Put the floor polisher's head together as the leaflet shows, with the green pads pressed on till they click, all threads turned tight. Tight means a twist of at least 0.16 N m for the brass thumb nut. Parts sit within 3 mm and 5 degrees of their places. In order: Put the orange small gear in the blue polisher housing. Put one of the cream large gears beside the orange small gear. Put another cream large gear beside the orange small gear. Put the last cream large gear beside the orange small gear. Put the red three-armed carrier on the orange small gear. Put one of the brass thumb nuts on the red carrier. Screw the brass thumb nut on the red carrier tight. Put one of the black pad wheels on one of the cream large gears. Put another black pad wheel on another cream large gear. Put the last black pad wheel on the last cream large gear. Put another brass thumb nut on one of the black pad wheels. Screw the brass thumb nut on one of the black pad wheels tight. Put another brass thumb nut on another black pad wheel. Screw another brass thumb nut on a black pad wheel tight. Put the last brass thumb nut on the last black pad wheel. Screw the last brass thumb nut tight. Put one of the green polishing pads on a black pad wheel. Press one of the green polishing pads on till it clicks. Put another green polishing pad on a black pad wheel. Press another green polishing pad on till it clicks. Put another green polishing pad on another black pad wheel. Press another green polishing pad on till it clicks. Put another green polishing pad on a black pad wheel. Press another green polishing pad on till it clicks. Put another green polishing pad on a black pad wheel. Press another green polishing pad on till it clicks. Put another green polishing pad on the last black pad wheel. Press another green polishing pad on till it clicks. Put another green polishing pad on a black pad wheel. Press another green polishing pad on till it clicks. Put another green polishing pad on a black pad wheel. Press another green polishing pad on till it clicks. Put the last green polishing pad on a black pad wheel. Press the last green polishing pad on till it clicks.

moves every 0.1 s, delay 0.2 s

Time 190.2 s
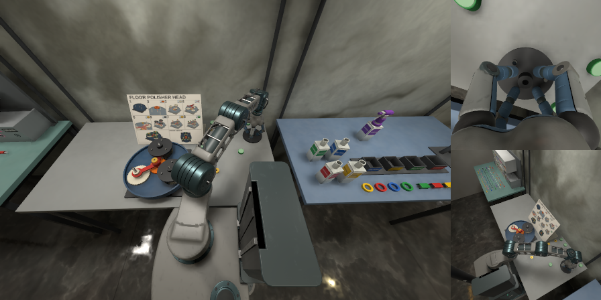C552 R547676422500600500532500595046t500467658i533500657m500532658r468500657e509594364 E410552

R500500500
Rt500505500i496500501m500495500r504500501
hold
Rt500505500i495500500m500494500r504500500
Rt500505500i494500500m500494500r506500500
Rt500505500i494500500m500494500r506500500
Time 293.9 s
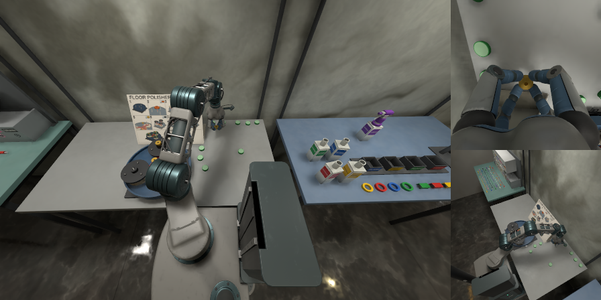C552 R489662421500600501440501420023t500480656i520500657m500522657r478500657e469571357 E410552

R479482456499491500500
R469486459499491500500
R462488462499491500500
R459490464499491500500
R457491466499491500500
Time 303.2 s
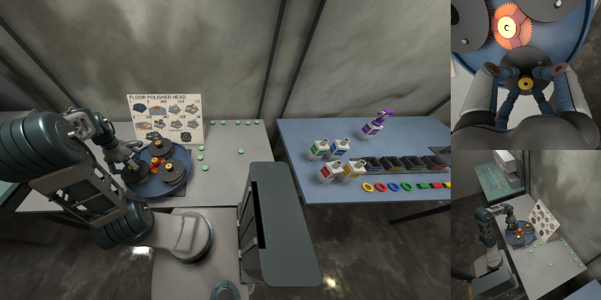C552 R391649342500600500468500405037t500472657i528500657m500528657r472500657e423547289 E410552

R500500500500487500500t500504500i496500500r504500500
R500500500t500504500i496500500m500496500r504500500
Rt500499500i496500500m500496500r504500500
R500500500500504500500t500501500i499500500m500501500r501500500
R500500500500525500500t500509496i486500493m500487494r514500493
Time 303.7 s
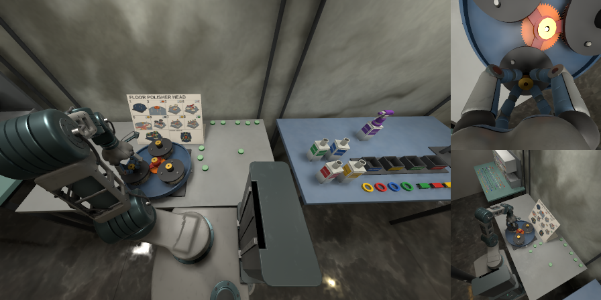C552 R391649342500600500511500401028t500477657i523500658m500524657r476500658e423547289 E410552

R500500500500548500500t500518491i473500485m500474486r527500485
R500500500500559500500t500523487i465500477m500465478r535500477
R500499500500560500500
R500499500500561500500m500467479
R500499500500561500500m500468479
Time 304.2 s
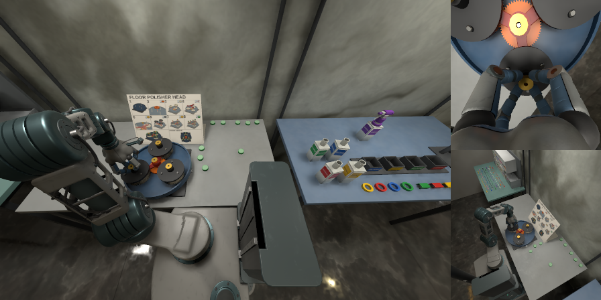C552 R391649342500600500445500416023t500479656i521500657m500521656r479500657e422547288 E410552

R500499500500561500500
R500499500500561499500
R500499500500561499500
R500499500500561500500
R500499500500561500500
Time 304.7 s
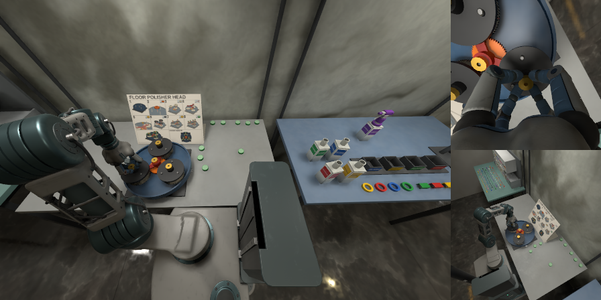C552 R391649342500600500401500513023t500479656i521500657m500521656r479500657e421548287 E410552

R500499500500561500500
R500499500500561500500
R500499500500561500500
R500499500500561500500
R501499500500561500500
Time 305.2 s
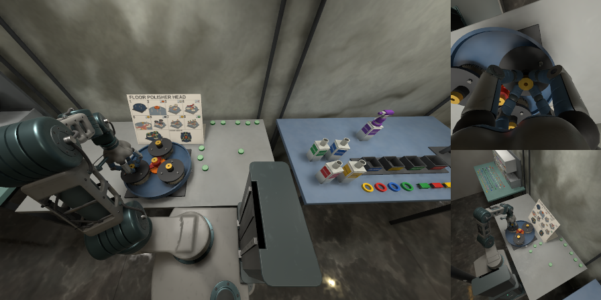C552 R391649342500600500469500595023t500479656i521500657m500521656r479500657e420549286 E410552

R501499500500561500500
R501499500500561500500
R501499500500561500500
R501499500500561500500
R500499500500561500500
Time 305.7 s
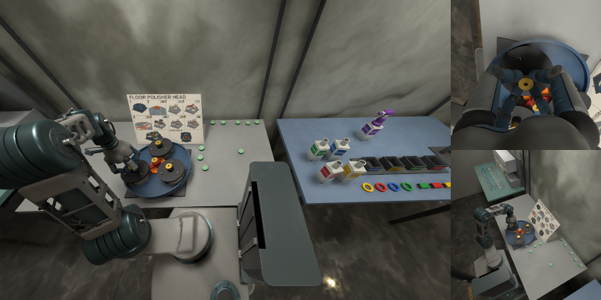C552 R391650342500600500572500569023t500479656i521500657m500521656r479500657e420549286 E410552

R500499500500561500500t500516492i474500485m500475486r526500485
R501499500500561500500t500506498i491500496m500491496r509500496
R501499500500552500500t500499500i501500500m500501500r499500500
R500499500500511500500t500497500i503500500m500503500r497500500
R500500500500466500500t500495500i505500500m500505500r495500500
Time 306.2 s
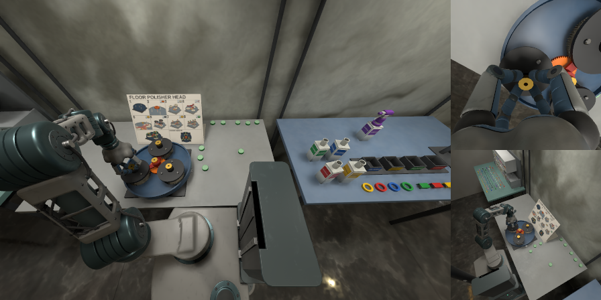C552 R391650342500600500594500467024t500478657i522500657m500522657r478500657e420550285 E410552

R500500500500444500500t500494500i507500500m500506500r494500500
R500500500500439500500t500494500e499501499
R500500500500439500500t500497500
R500500499500439500500i501500500
R500500500500439500500
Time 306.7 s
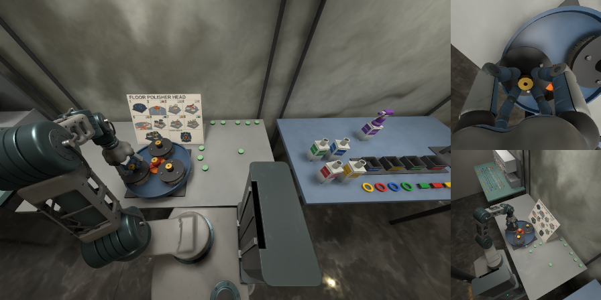C552 R391650342500600500594500534039t500471657i529500657m500529657r471500657e419550285 E410552

R500500501500439500500
R500500500500439500500
R500500500500439500500
R500500500500439500500
R500500499500439500500
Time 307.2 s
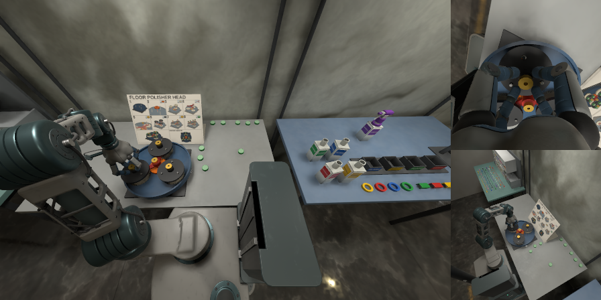C552 R391650342500600500510500600040t500470657i530500657m500530657r470500657e420549286 E410552

R500500500500439500500
R500500500500440500500
R500500500500440500500
R500499500500439500500
R501499500500439500500e499501501
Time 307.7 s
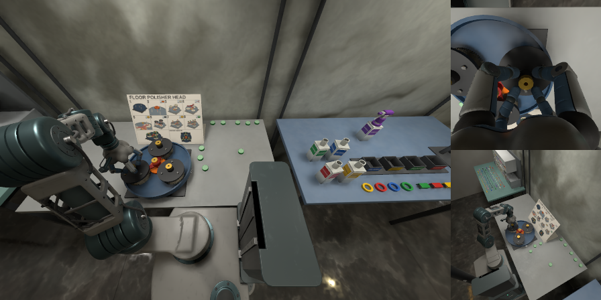C552 R391650342500600500415500552040t500470657i530500657m500530657r470500657e421548287 E410552

R500500500500439500500
R500500499500439500500
R500500501500439500500
R500500501500439500500
R500500500500440500500t500503500i496500500m500496500r505500500
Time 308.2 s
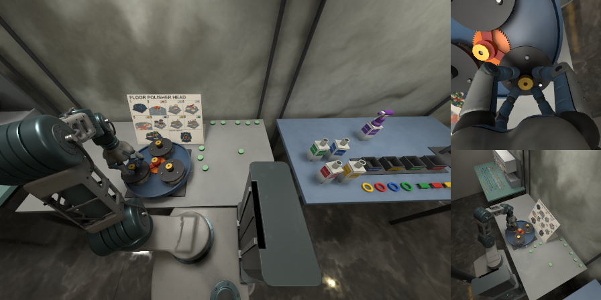C552 R391650342500600500416500446040t500470657i530500657m500530657r470500657e421548288 E410552

R500500499500440500500t500503500
R500500500500443500500t500503500i496500500
R500500500500464500500t500503500i496500500m500496500r505500500
R500500500500487500500t500503500i496500500r505500500
Rt500503500i496500500m500496500
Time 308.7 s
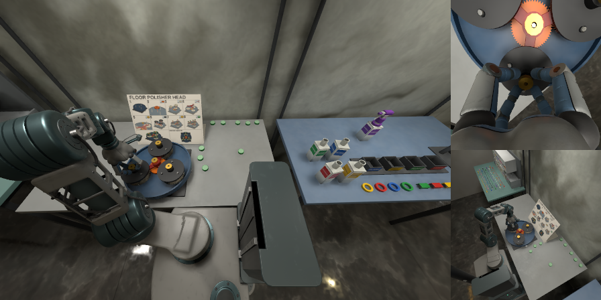C552 R391650342500600500506500400033t500474657i526500657m500526657r475500657e423547289 E410552

Rt500503501i496500501m500496501r499500500
Rt500503501i501500500m500501501
R500500500500518500500t500501500i497500499m500498499r504500498
R500500500500542500500t500509495i483500491m500483491r520500491
R500500500500556500500t500516490i472500484m500471483r530500484
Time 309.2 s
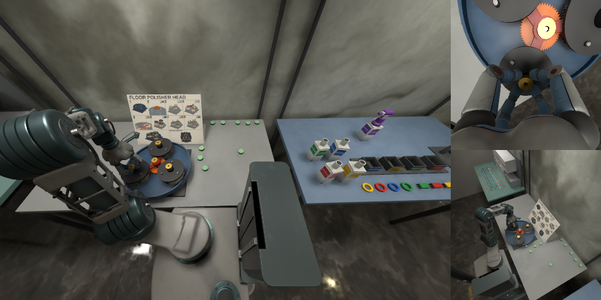C552 R391650342500600500508500400028t500477658i523500658m500524658r476500658e423547289 E410552

R500500500501560500500t500522487i465500477m500465477r536500477
R500499500500561500500
R500499500500561500500t500520489
R500499500500561499500
R500499500500561499500
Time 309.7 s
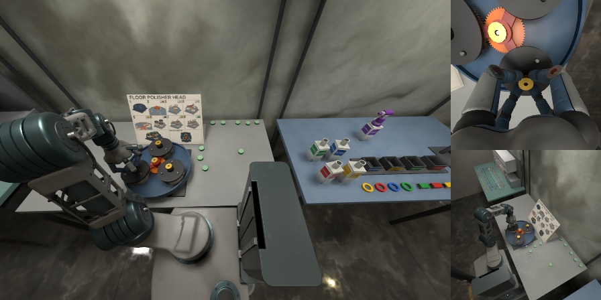C552 R391650342500600500418500443022t500480656i521500657m500521656r479500657e421548288 E410552

R500499500500561500500
R500499500500561500500
R500499500500561500500
R500499500500561500500
R500499500500561500500
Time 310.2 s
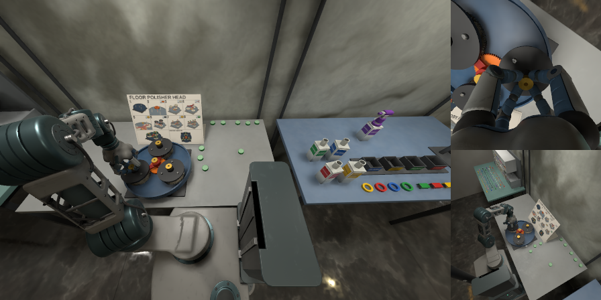C552 R391650342500600500413500549022t500479656i521500657m500521656r479500657e420549287 E410552

R500499500500561500500
R500499500500561500500
R500499500500561500500
R500499500500561500500
R501499500500561500500
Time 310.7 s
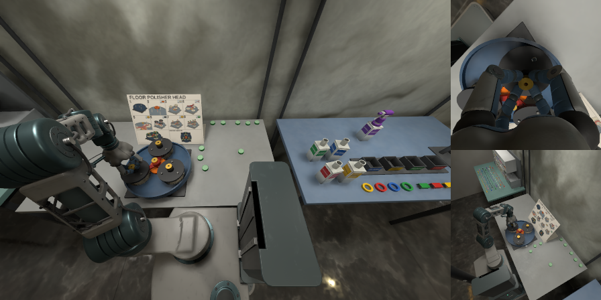C552 R391650342500600500506500600022t500479656i521500657m500521656r479500657e420549286 E410552

R501499500500561500500
R500499500500561500500
R500499500500561500500
R501499500500561500500t500518490i469500481m501469481r532500480
R501499500500561500500t500508496i485500493m500485493r515500493
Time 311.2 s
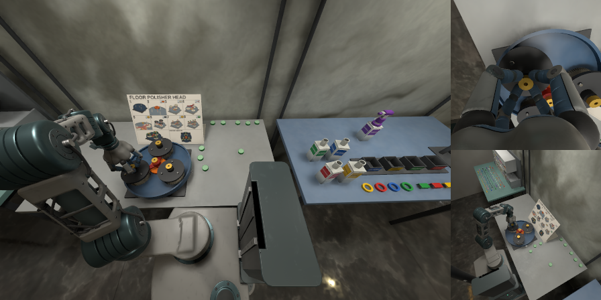C552 R391650342500600500593500538022t500479656i521500657m500521656r479500657e419550286 E410552

R500499500500559500500t500499500i501500500m500501500r499500500
R500499500500525500500t500498500i503500500m500503500r497500500
R500500500500478500500t500496500i504500500m500504500r496500500
R500500500500448500500t500494501i507500500m500506500r493500500e500501498
R500500500500439501500t500492501m500506500
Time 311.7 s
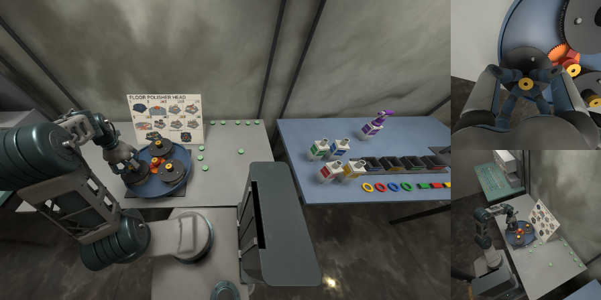C552 R391650342500600500593500464028t500477656i523500657m500524657r477500657e419550286 E410552

R500500499500439501500t500496501
R500500500500439500500
R500500501500439500500
R500500500500439500500
R501500500500439500500
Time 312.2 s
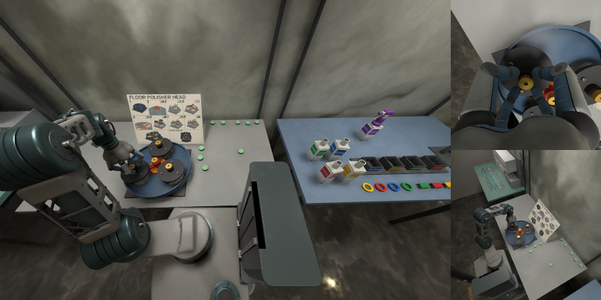C552 R391650342500600500574500567041t500470657i530500657m500530657r470500657e419550286 E410552

R500500500500439500500
R500500500500439500500
R500500500500440500500
R500499500500440500500
R500500500499439500500e499500500
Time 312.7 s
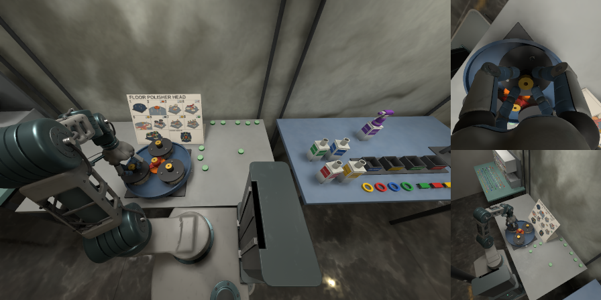C552 R391650342500600500472500596041t500470657i530500657m500530657r470500657e420549286 E410552

R500500500500439500500
R500500499500439500500
R500500500500439500500
R500500500500439500500
R500500500500439500500
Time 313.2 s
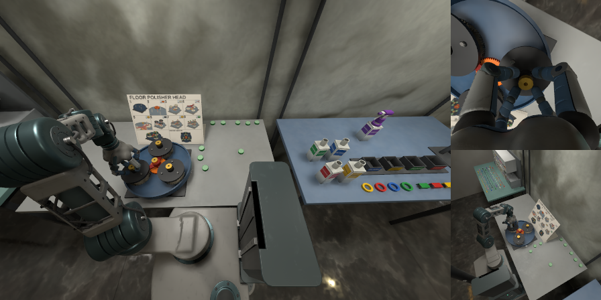C552 R391650342500600500401500517041t500470657i530500657m500530657r470500657e420549287 E410552

R500500500500440500500
R500500500500440500500
R500500500500439500500t500502500i498500500m500499500r502500500
R500500500500439500500t500504500i496500500m500496500r505500500
R500499500500440500500t500504500i496500500
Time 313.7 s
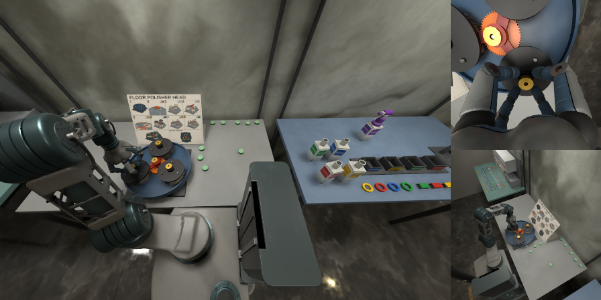C552 R391650342500600500442500419040t500470657i530500657m500530657r470500657e422548288 E410552

R500500500500457500500t500504500i496500500r505500500
R500500500500481500500t500504500i496500500m500496500r505500500
Rt500504500i496500500r505500500
Rt500505500i496500500m500496500r505500500
Rt500499500i496500500m500496501r500500499
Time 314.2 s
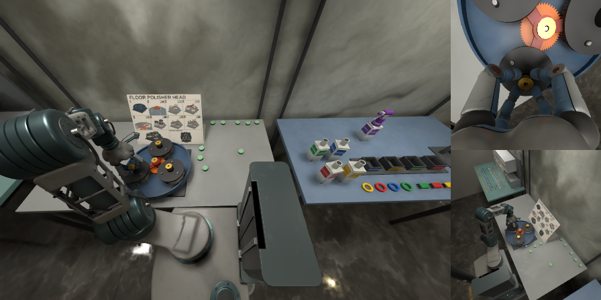C552 R391650342500600500511500401030t500476657i524500657m500525657r477500658e423547289 E410552

R501500500500518500500t500499500i501500500
R501500500500542500500t500507497i490500496m500491496r512500495
R500500500500557500500t500518492i477500488m500479488r526500487
R500500500500561500500t500525486i466500478m500468478r537500477
R500500500500561500500t500524486i466500477m500467478r537500476
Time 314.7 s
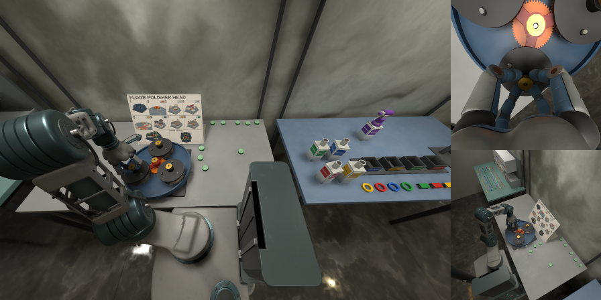C552 R391650342500600500472500404025t500478657i521500657m500522658r478500657e422548289 E410552

R500499500500561500500
R500499500500561500500i467500478
R500499500500561499500
R500499500500561499500
R500499501500561500500
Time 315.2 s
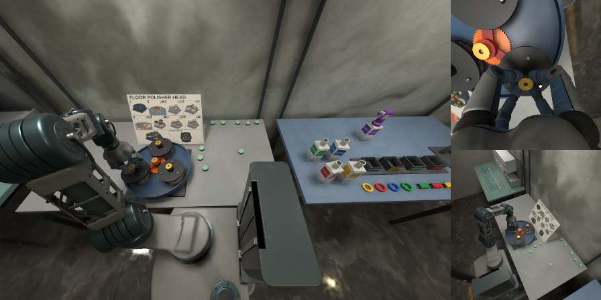C552 R391650342500600500401500484022t500480657i520500657m500521657r479500657e421548287 E410552

R500499500500561500500
R500499500500561500500
R501499501500561500500
R501499500500561500500
R501499500500561500500
